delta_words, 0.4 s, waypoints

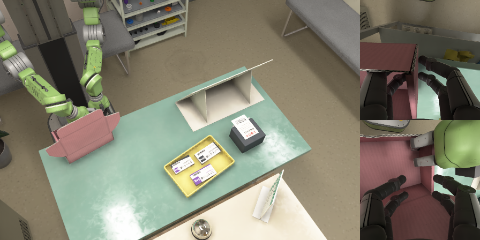R -353 1301 787, 36 91 20, 77 -41 48, 49, tips 18 -33 147, 18 32 147, -18 32 147, -18 -32 147. L -329 1390 866, 7 98 -17, 83 4 56, 13, tips 18 4 144, 18 -25 145, -18 -24 145, -18 3 144. Base. Camera 2266, 2 85 53, 100 -3 0

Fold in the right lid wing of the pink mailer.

R left 123 up 21 near 47 tipaway 16 cw 13 tipright 6 open 2t500499500i500501500m500501500r500498500 L left 3 up 48 near 4 tipaway 0 open 54t500531503i500478502m500479501r500532502 B500500500
